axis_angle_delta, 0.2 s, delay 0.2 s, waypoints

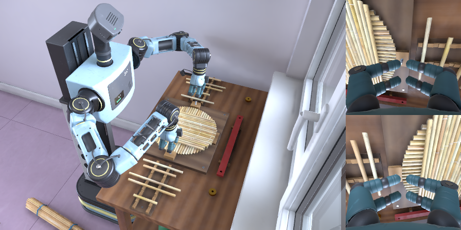R 400 -120 61, 0 14 -99, 1 99 14, 8, tips 19 -12 109, 19 12 109, -19 12 109, -19 -12 109. L 401 210 62, 1 -13 -99, 0 99 -13, 8, tips 19 12 109, 19 -12 109, -19 -12 109, -19 12 109. Base. Camera 711 -888 1048, -26 66 -70, 93 37 1

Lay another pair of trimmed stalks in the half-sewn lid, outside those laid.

right position: -0.6 -10.7 0.1; rotation: -1.00 0.09 0.00 3.7; gripper: 0.8; thumb: 0.0 0.0 0.0; index: 0.0 0.0 0.0; middle: 0.0 0.0 0.0; ring: 0.0 0.0 0.0
left position: -0.5 12.2 0.1; rotation: 0.99 0.12 0.00 3.3; gripper: 0.7; thumb: 0.0 -0.1 -0.1; index: 0.0 0.1 0.0; middle: 0.0 0.1 0.0; ring: 0.0 0.0 0.0
base: -0.1 0.0 0.0
